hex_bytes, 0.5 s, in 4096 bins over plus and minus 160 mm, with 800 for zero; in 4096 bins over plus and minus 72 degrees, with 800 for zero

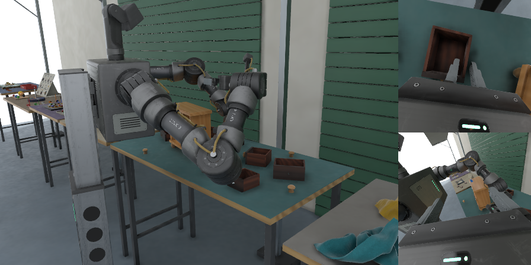R 75 153 1180, -42 7 90, 90 13 41, 110. L 49 542 1396, -45 84 -30, -56 0 83, 26. Base. Camera 574, -1 27 96, 100 3 0

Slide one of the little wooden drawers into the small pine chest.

8008008008008008000007FA7FB7FE8078017F4FFF800800800
